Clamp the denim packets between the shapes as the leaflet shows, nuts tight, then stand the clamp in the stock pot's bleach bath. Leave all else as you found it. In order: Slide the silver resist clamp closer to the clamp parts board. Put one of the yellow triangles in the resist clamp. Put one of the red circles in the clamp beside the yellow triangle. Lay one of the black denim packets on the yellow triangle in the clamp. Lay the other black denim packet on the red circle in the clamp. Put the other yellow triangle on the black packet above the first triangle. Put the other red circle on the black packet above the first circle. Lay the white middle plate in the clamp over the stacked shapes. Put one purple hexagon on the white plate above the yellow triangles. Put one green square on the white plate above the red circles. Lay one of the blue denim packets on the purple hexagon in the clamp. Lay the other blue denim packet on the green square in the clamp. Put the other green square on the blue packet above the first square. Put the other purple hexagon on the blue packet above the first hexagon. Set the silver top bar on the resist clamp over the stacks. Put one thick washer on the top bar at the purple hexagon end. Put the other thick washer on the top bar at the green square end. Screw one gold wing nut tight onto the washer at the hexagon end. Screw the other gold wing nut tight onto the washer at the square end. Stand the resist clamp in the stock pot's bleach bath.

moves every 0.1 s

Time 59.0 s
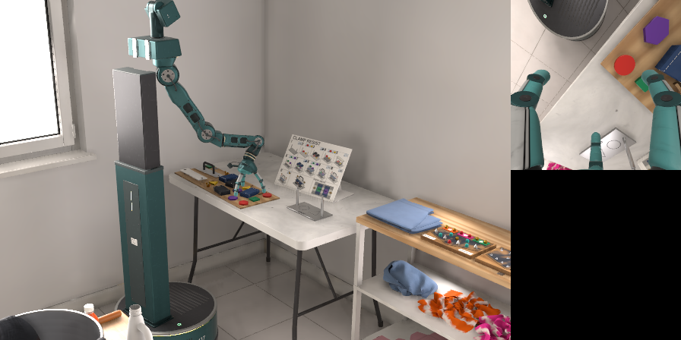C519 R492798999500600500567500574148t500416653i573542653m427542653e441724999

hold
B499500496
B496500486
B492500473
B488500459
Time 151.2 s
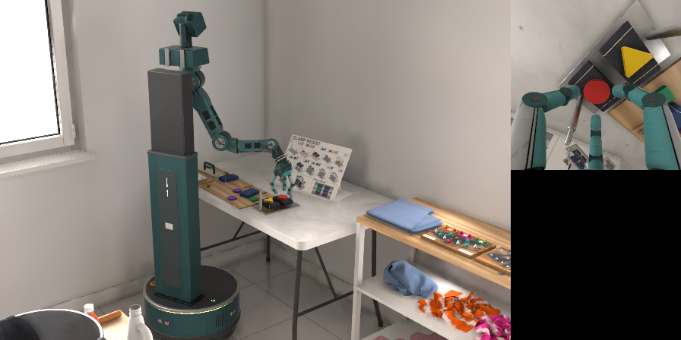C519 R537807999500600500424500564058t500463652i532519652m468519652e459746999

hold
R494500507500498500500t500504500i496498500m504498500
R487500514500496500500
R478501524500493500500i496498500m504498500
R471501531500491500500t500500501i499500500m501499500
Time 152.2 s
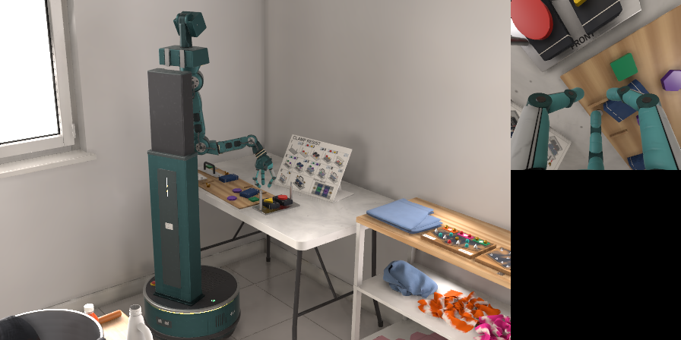C519 R511807999501600500408501539042t500470652i525514651m475514652e431754999

R463502538501488500500
R462501538500487500500
R462501538500487501500
R461502537501488501500
R461502536501488501500
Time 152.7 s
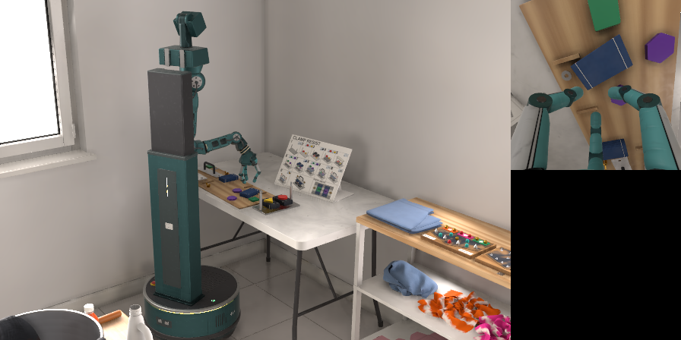C519 R490808999501600500401501517046t500469653i527515652m473516652e413753999

R460502535501488500500
R460502535501488500500
R459501535501488501500
R458501534501488501500
R458502534501488501500
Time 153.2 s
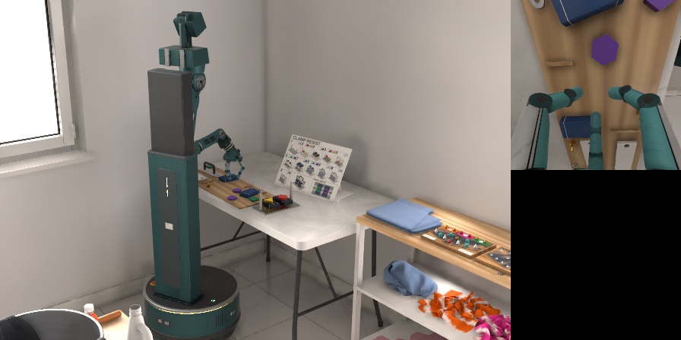C519 R467809999501600500400501494046t500469653i527515652m473516652e410752999

R457502533500488501500
R457502532500488501500
R456502533501488501500
R455502532501488501500
R455502531500488501500
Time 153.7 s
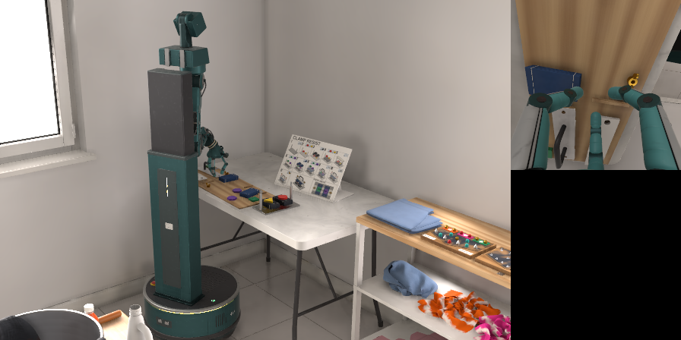C519 R444810999501600500404501471046t500469653i527515652m473516652e421752999

R455502530500488501500
R454501531500488501500
R454501531500488501500
R455501530500488501500
R458501527500488501500
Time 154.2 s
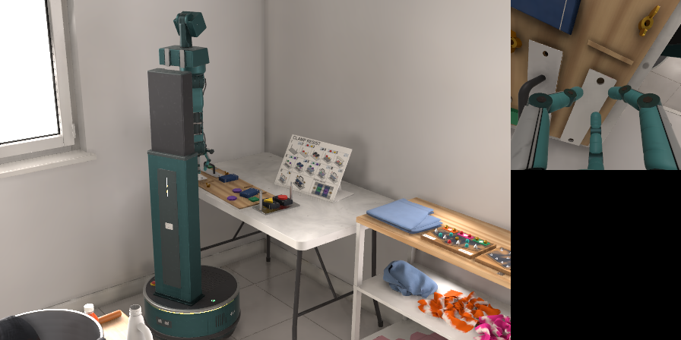C519 R419810999501600500413501450046t500469653i527515652m473516652e424754999

R462501524500490501500
R471501518500492501500
R480500512500495501500
R490500506
R498500502500499501500
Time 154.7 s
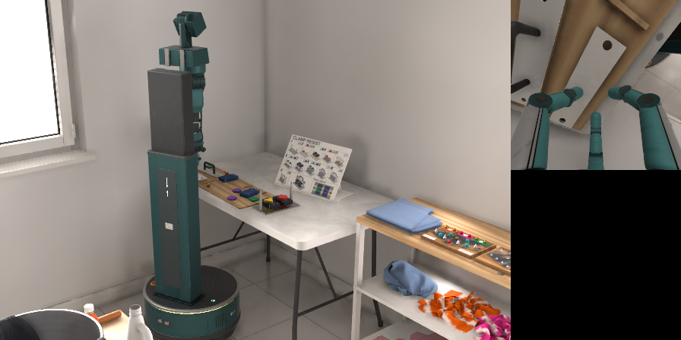C519 R408811999501600500419500441046t500469653i527515652m473516652e420754999

hold
hold
R500500500t500487500
Rt500478502
Rt500478501
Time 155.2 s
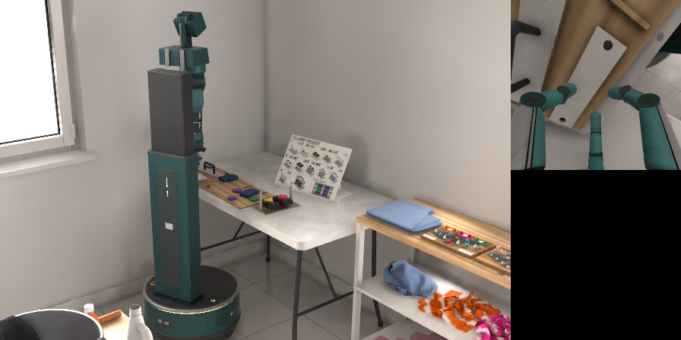C519 R408811999500600500419500441056t500453654i527515652m473516652e420754999

Rt500479499
Rt500485498
hold
hold
hold
hold
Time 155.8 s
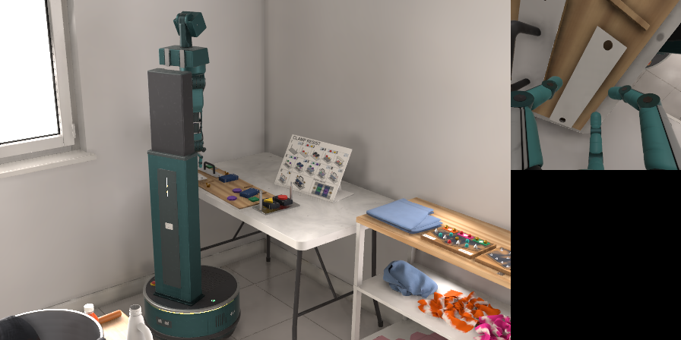C519 R408811999500600500419500441068t500435652i527515652m473516652e420754999

R500505501501501499500
R500511502502502498500
R500516503502502498500
R500517502501501498500
R500514501501501499500
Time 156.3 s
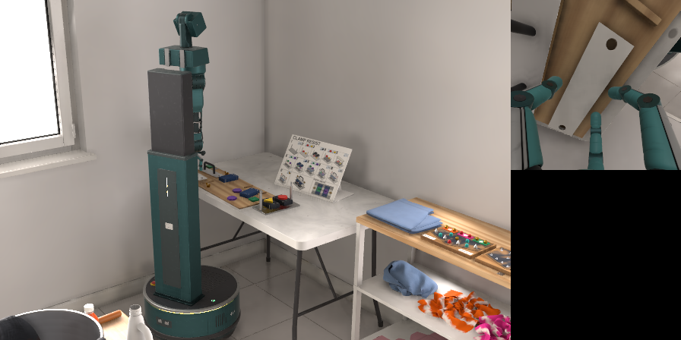C519 R408817999503600502418504443068t500435652i527515652m473516652e420754999

R500509500
R500505500
hold
hold
hold
Rt500523500
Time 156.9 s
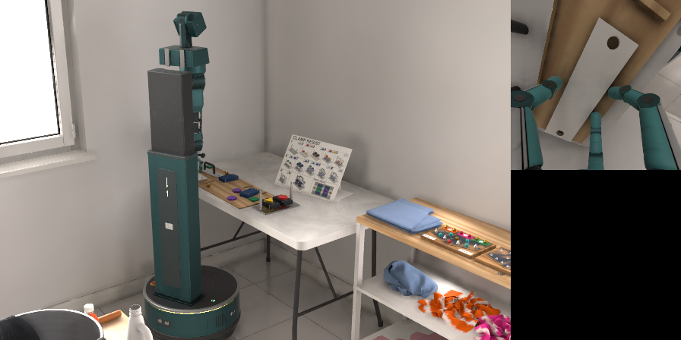C519 R408819999503600503418504444068t500435652i527515652m473516652e420754999

Rt500520501
Rt500519501
Rt500515501
Rt500515500
Rt500515500
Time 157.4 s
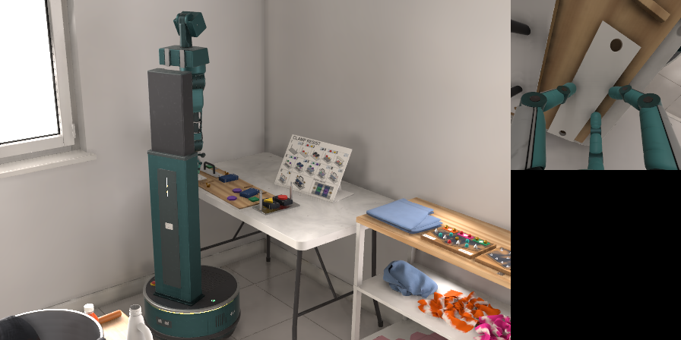C519 R408819999503600503417505444055t500457654i527516652m472516653e420754999

Rt500517499
Rt500517498m502499500
Ri498499499
Ri497498499m504498499
Ri496498499
hold
R500502498
R505497494499502500500
R511491488499505500500
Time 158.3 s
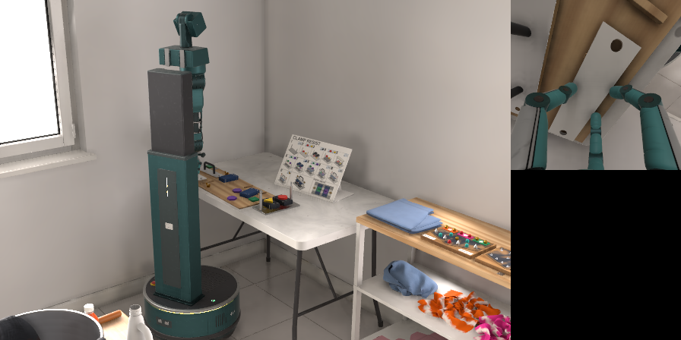C519 R409818999504600503417505445055t500458656i528516653m471517653e420754999

R519481482500508501500
R526474475500511501500
R530470471500513501500
R531469469500514500500
R532468468500514500500
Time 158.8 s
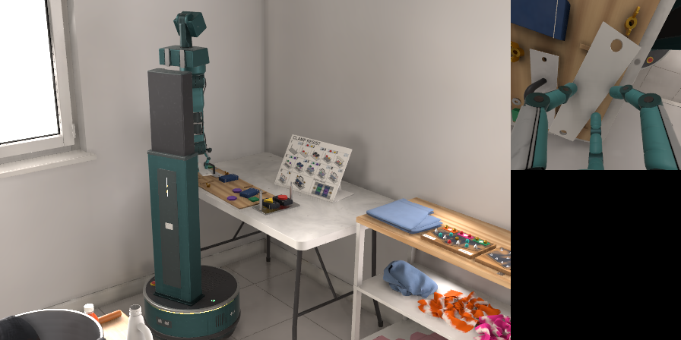C519 R422805999503600503407504463055t500458656i528516653m471517653e425754999

R532468469499514500500
R533469469499514500500
R535471469500514500500
R538475469500515500500
R541481471500515500500
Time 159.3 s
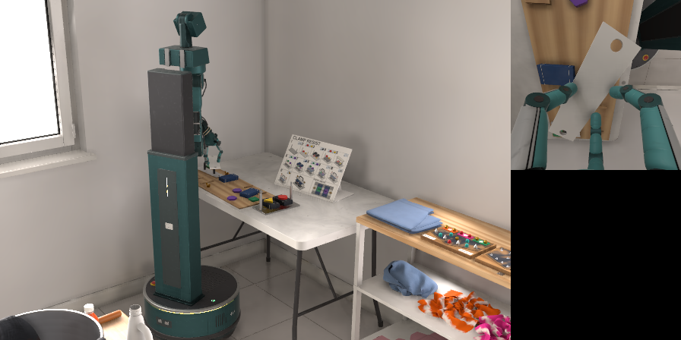C519 R441789999502600502401502489055t500458656i528516653m471517653e424752999

R545487473500515500500
R548492474499515500500
R548497473499514500500
R547499472500514499500
R545500468500515499500
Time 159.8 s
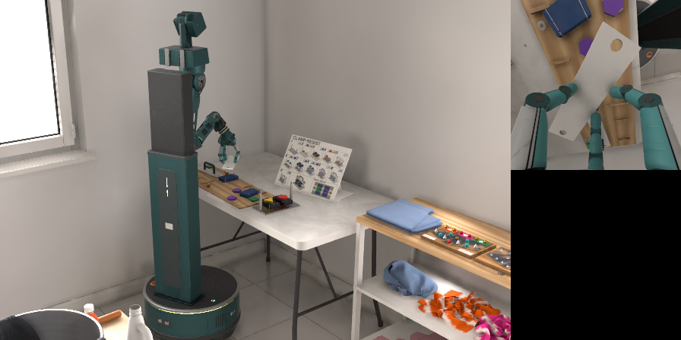C519 R466785999501600502401501516055t500458656i528516653m471517653e412752999

R541501463499515499500
R535501457499514499500
R531500454499514499500
R530500453500515500500
R531502453500515500500
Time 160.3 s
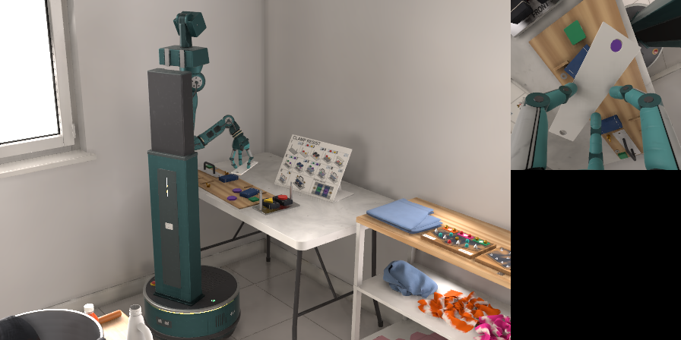C519 R484785999501600502410500543055t500458656i528516653m471517653e410753999

R534503454499514499500
R536503457498514499500
R538503458499514500500
R539503460499514500500
R541504461499514500500
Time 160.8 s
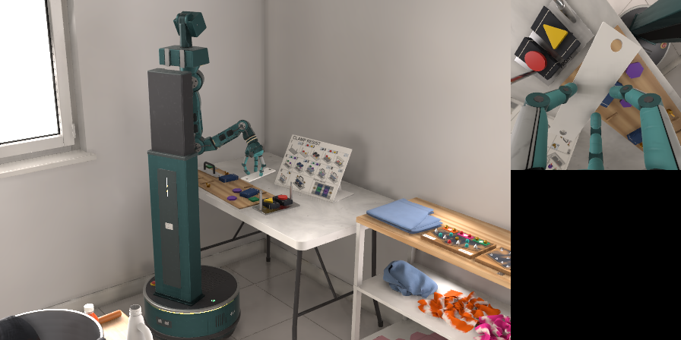C519 R503786999500600501424500565055t500458656i528516653m471517653e428754999

R541504462499514500500
R539503464499513500500
R535503468499512499500
R526502475499509499500
R517501483499506500500
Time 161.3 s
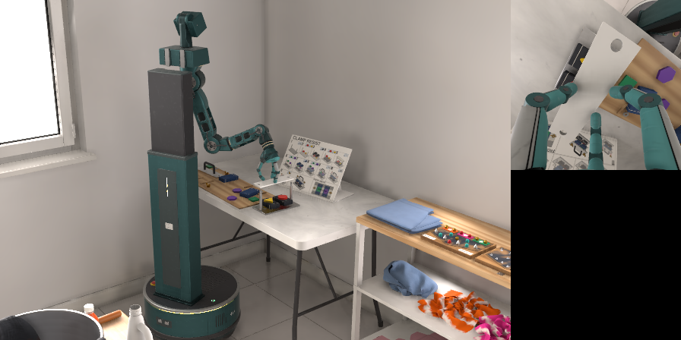C519 R521788999500600501441500580055t500458656i528516653m471517653e449750999

R509500492
R503500498499501499500
hold
hold
R499503502499500498500
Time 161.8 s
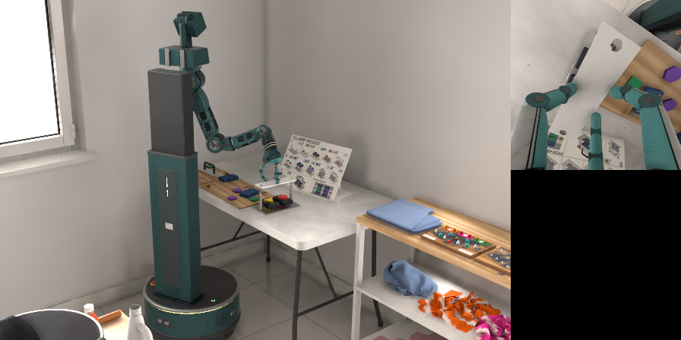C519 R524788999500600500443501582055t500458656i528516653m471517653e451749999

R499507503498500497500
R499509503
R499509502499500499500
R500508501
R500507500
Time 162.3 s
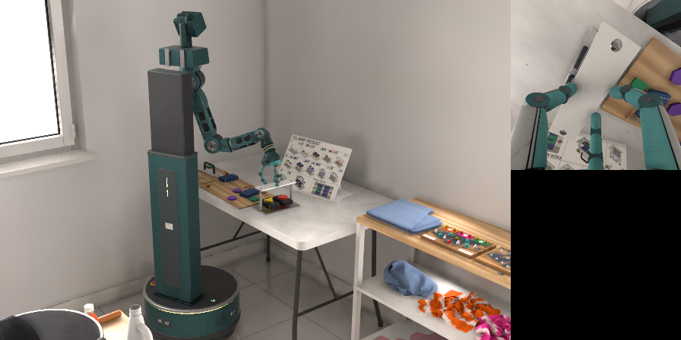C519 R523793999503600497443504582055t500458656i528516653m471517653e448750999

R500507500
R500507500
R499504500
R499501500
hold
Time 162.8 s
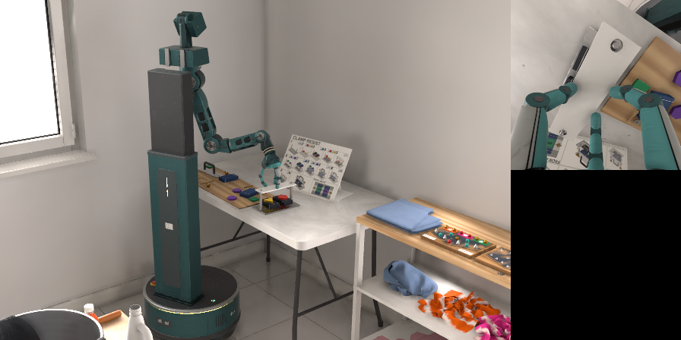C519 R523795999504600497443504582055t500458656i528516653m471517653e447750999

hold
R500502500
R501504500
R501505500499500500500
R501504500
R500504500
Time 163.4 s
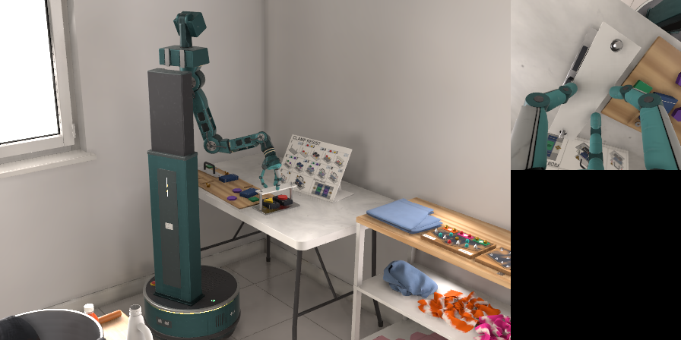C519 R524797999503600497443505582055t500458656i528516653m471517653e447750999

R499504500
hold
hold
hold
R500505500
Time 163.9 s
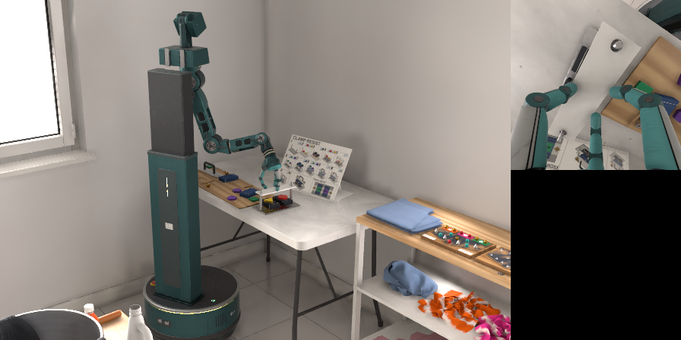C519 R523798999503600497443505582055t500458656i528516653m471517653e447751999

R500511500
R500514500
R500515501
R500515501500500499500
R500514500
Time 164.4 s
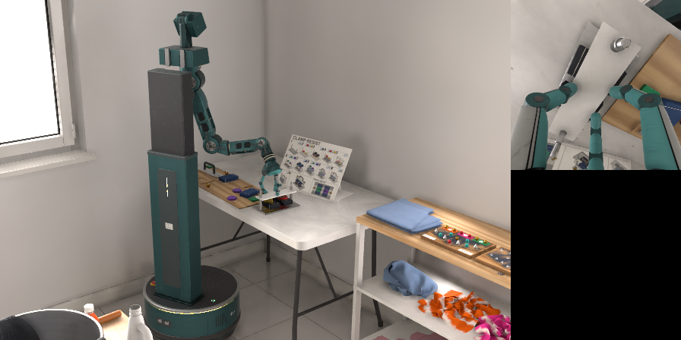C519 R524806999504600497443505582055t500458656i528516653m471517653e446751999

R500511500
R500508500
hold
hold
hold
R500500500t500508499i498499500m502499500
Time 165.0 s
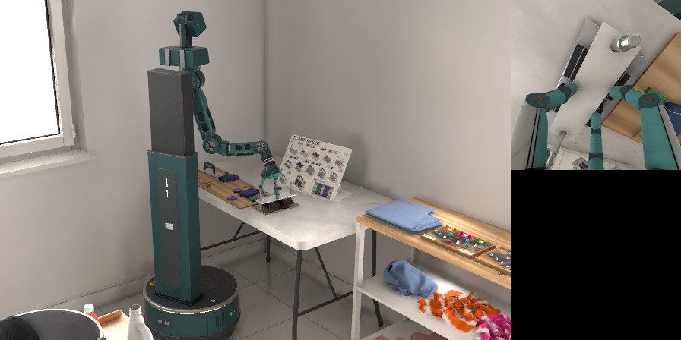C519 R524810999504600497443505582055t500458656i528516653m471517653e446751999

Rt500501500i499500500m500500501
Rt500499500i501501500m499501500
Rt500498500i502501500m498501500
Rt500497500i503502500m497502500
Rt500496500i503502500m497502500
Rt500494498i507504500m493504499
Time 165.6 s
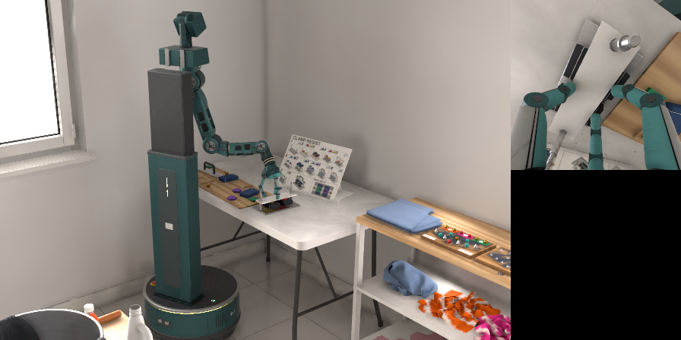C519 R524809999504600497443505582062t500455656i532518653m468518653e446751999

Rt500494497i508504500m492504499
Rt500497496
Rt500502498
R500497500500500501500t500504500
R500490500501500502500
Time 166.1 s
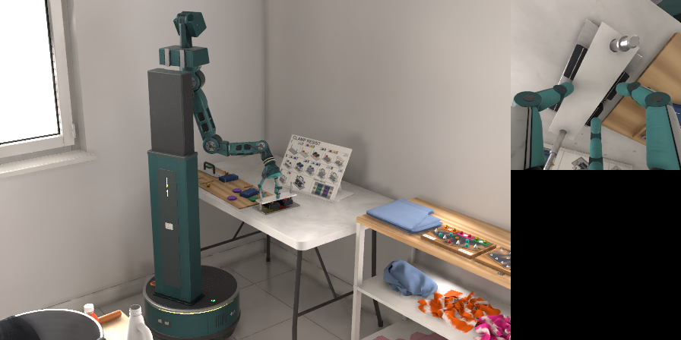C519 R524809999503600497443504582074t500454652i538522653m461522653e447751999

R500486500502500502500t500502500
R500486500503499502500
R500489500t500501500
R500494500501500501500
R500499500
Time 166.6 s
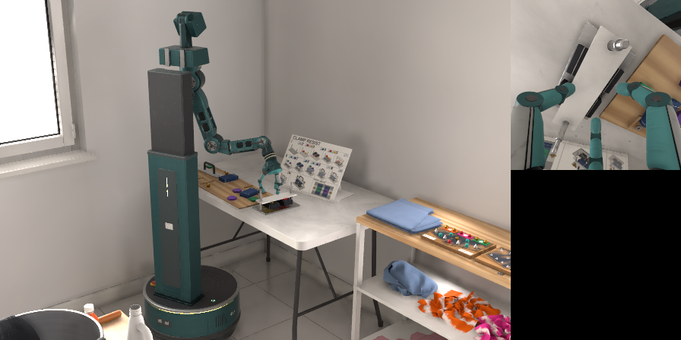C519 R523803999501600500443500582073t500455653i538522653m461522653e448750999

hold
hold
R493501503500502500500t500505500i495497500m504497500
R484503507500505500500
R473505511500508500500t500505500m504497500
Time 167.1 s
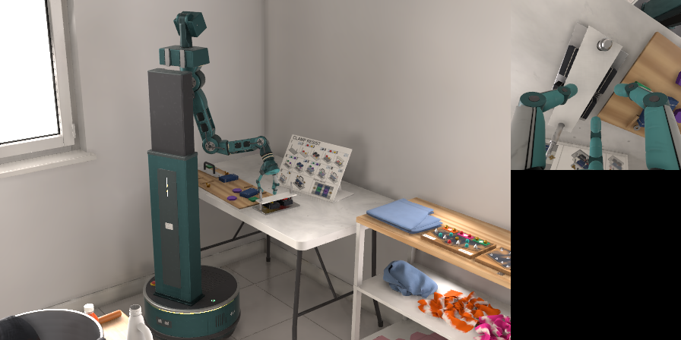C519 R519804999501600500447500585065t500460653i535520653m464521653e446751999

R465506515500510500500t500503499i496498499m503498499
R459507518500511500500t500510498i488493497m511493497
R456508519500512500500t500503499i496498499m503498499
R454509519500513501500t500499501i502501501m499500501
R454509519500513501500t500496501i506503501
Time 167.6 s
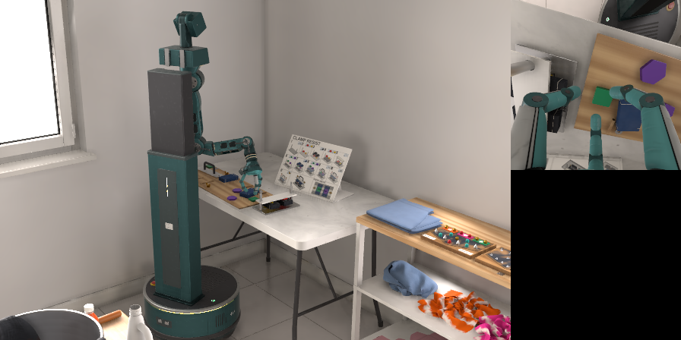C519 R496808999501600500467501594055t500464652i530517652m469518652e426754999

R455508519500513500500
R455508519500513500500
R458508518501512501500
R464507516501510501500
R473505511500508501500
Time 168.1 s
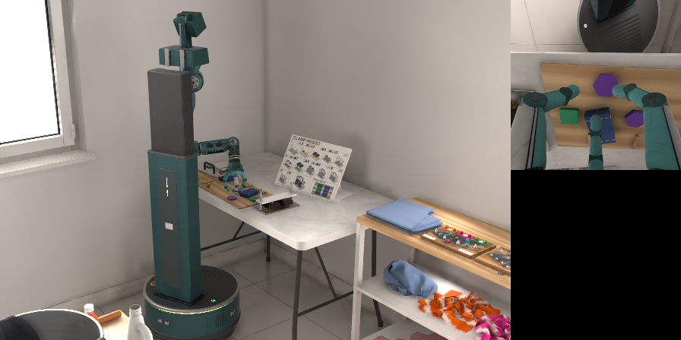C519 R474812999501600499488501599059t500463652i533519652m467519653e407752999

R482503507500505501500
R491502504
R498501502501501500500
hold
R500500500500500500500
R500500500
R500501500
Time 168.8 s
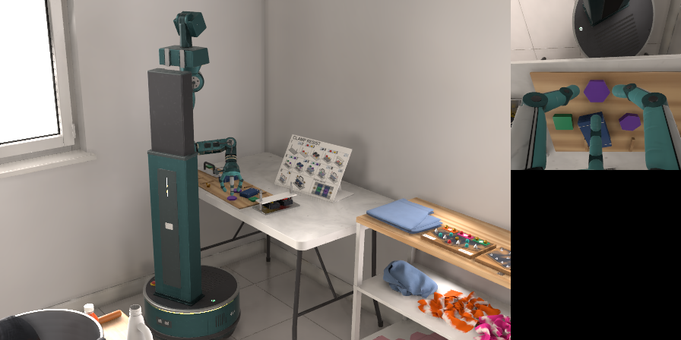C519 R470813999500600500492500600059t500463652i533519652m467519653e403752999

R501509501
R501517502
R501520502
R500518501
R500511500
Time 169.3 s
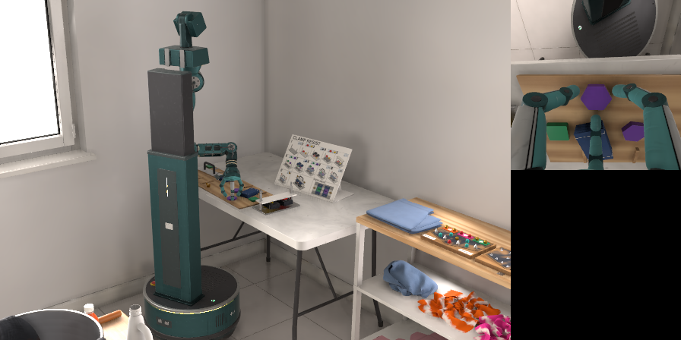C519 R471821999500600500491500600059t500463652i533519652m467519653e405752999

R500504500
hold
R500500500500500501500
hold
hold
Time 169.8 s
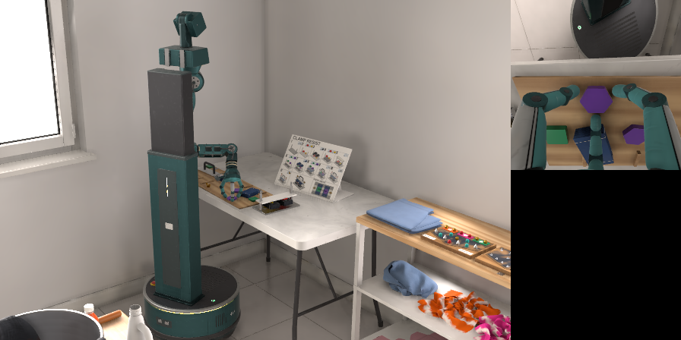C519 R471822999500600500491500600059t500463652i533519652m468519652e405752999

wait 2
Rt500503500i498499500m503498500
Rt500505500i496498500m504498500
Rm504497500
Rt500505500i496498500m504498500
Rt500505500i496498500m504498500
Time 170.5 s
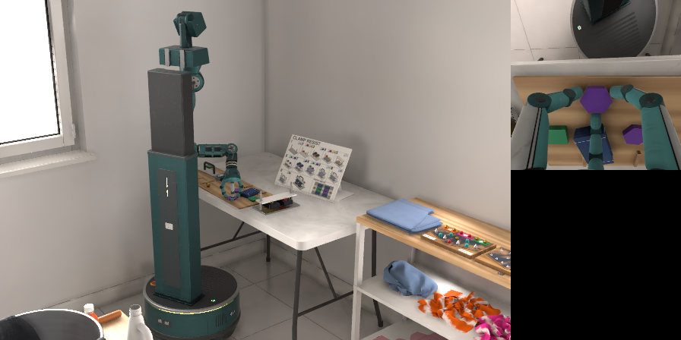C519 R471822999500600500491500600048t500469652i529517652m472516652e405752999

Rt500505500i496498500m504498500
Rt500505500i496498500m504498500
Rt500501500i499499500m502499500
Rt500504498i494497498m507496498
Rt500508497i489494496m511494496
Rt500510496i487493495m513493495
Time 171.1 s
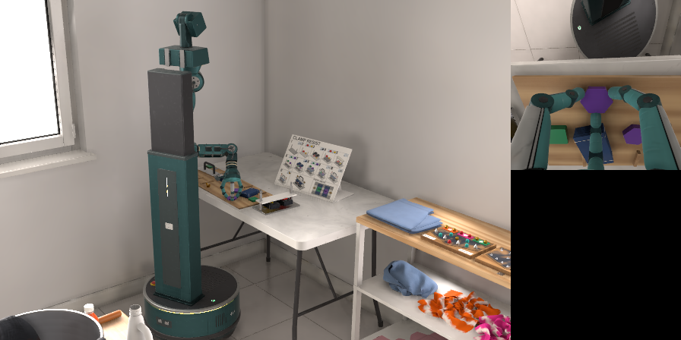C519 R471822999500600500491500600043t500472652i526515652m474515653e405752999

hold
hold
hold
hold
R505492497500498500500
R512484493500495500500
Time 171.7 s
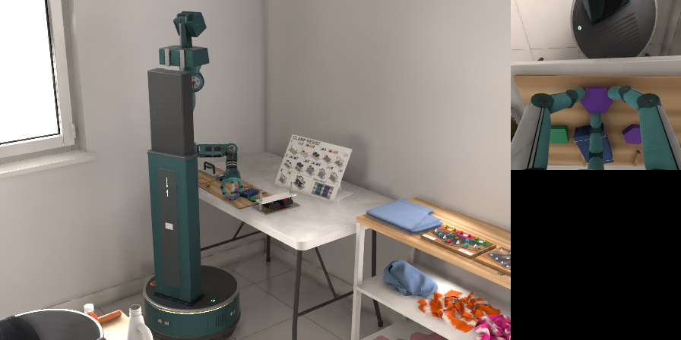C519 R471820999500600500490500600042t500472652i526515652m474515652e405752999

R519474488500492500500
R525467484500490500500
R532465480500489499500
R536469476500488500500
R541478473500487500500
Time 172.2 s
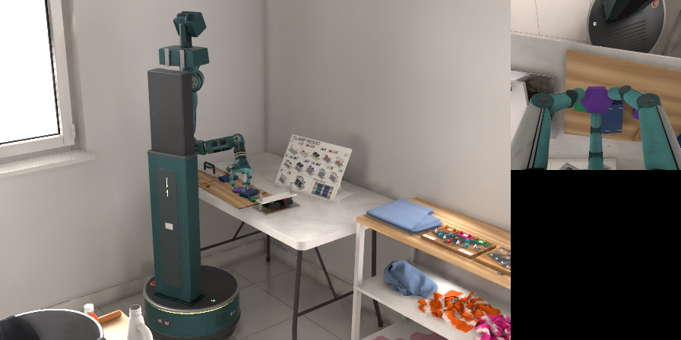C519 R486804999500600500472500596042t500472652i526515652m474515652e416754999

R545488471500486500500
R546495470499487500500
R546498469499488499500
R543499471500488499500
R539500474500489499500
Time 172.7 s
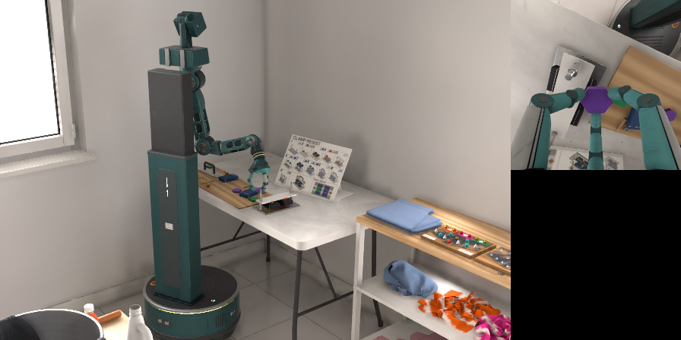C519 R510801999500600501450499587042t500472652i526515652m474515652e438753999

R530500481499492499500
R520500487499495499500
R510500494
hold
R499499500500500500500
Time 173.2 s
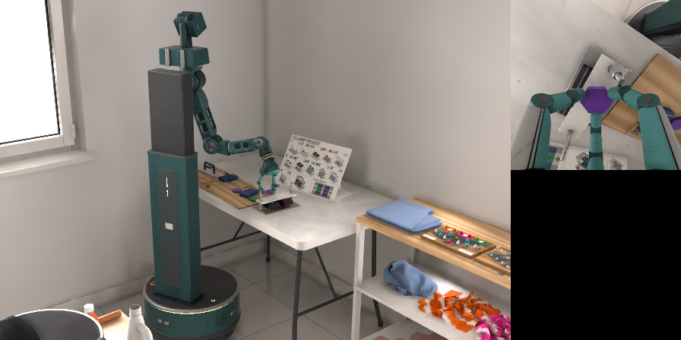C519 R520801999501600500443500582042t500472652i526515652m474515652e447750999

hold
R500500500
R500502501
R500509502
R500516503500501500500
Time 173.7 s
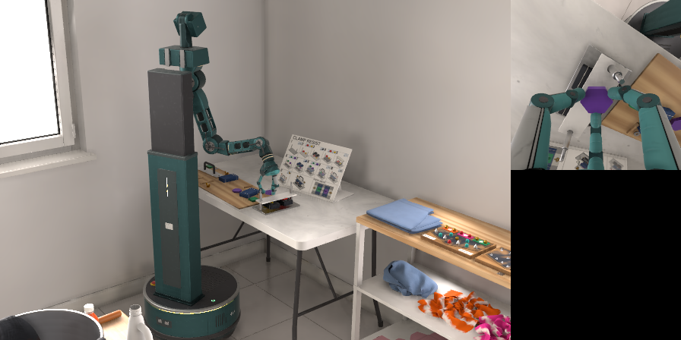C519 R520803999500600500443500582042t500472652i526515652m474515652e447750999

R500519503
R500516501
R500509500
R500503500
hold
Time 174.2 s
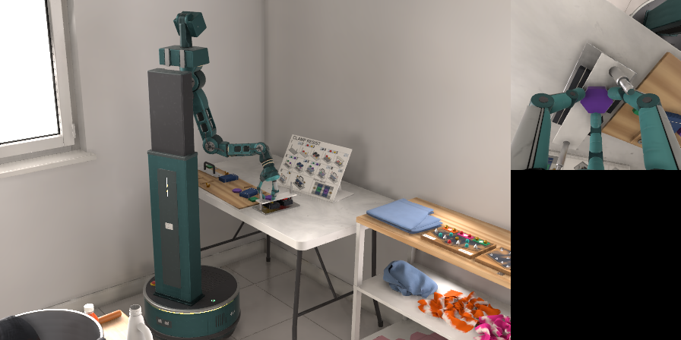C519 R520809999500600500444500583042t500472652i526515652m474515652e447750999

hold
Rt500506498i491495497m509495497
Rt500502499i497498499m503498499
Rt500499500i501500500m499500500
Rt500499500i501501500m499501500
Rt500498500i502501500m498501500
Rt500498500i502501500m498501500
Rt500495500i504502500m496502500
Ri503501500
hold
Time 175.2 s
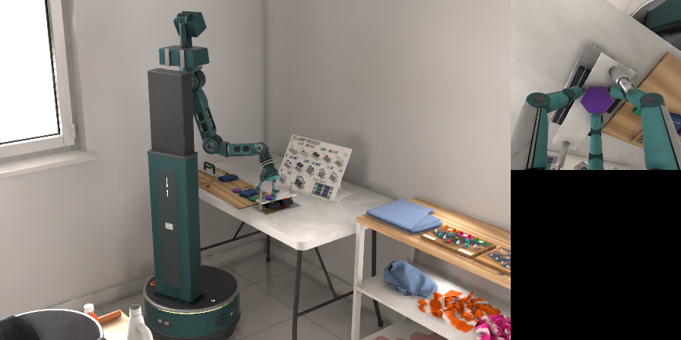C519 R520809999500600500444500583053t500466652i530518652m470517653e447750999

Rt500498500
R500499500
R500495500
R500490500
R500488500
